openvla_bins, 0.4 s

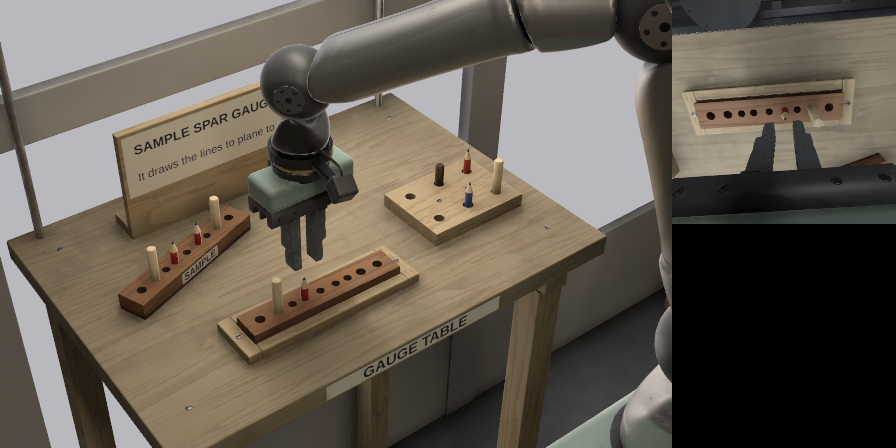R -37 33 1203, 1 79 61, -81 36 -46, 19. Camera 850, -1 -79 -61

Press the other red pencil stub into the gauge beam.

168 85 157 129 128 128 59
